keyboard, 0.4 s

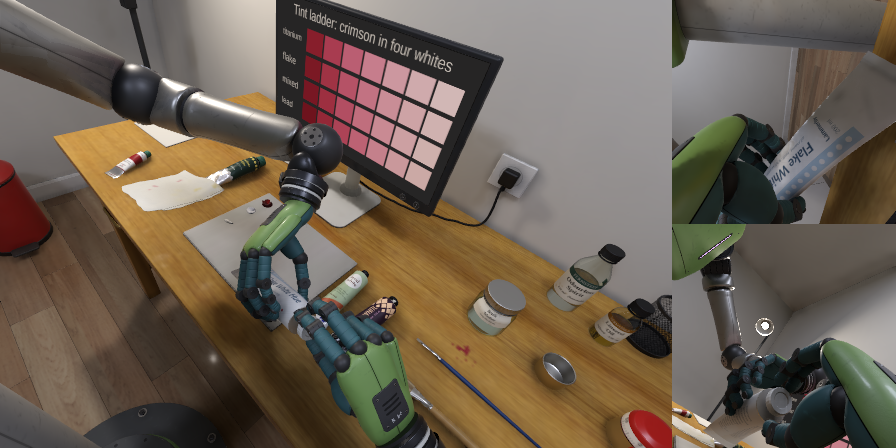R 18 355 189, -57 30 76, -21 -95 22, 38, tips 15 20 125, 24 73 126, 6 73 125, -10 40 66, -21 39 60. L -21 381 242, 35 72 -60, 85 3 53, 40, tips 15 -20 124, 21 -75 125, 4 -75 125, -13 -72 122, -28 -71 109. Camera 520, 9 68 73, 99 -13 0

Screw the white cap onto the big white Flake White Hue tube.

R> a1 s1 i26 q16 l38 L> x15 thumb 1 0 0
